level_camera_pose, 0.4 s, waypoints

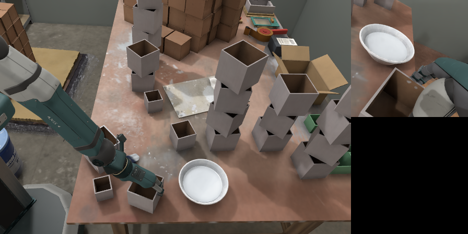R -36 822 424, 4 98 19, 94 3 -35, 91, tips 15 -6 124, 21 100 125, 4 100 125. Base. Camera 1709, 6 74 67, 100 -8 0
R491705356504598519594503465091t500500500i500500500m500500500 B500500500

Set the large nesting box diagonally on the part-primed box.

R491694356504598519593503464076t501534501i500478502m500488500
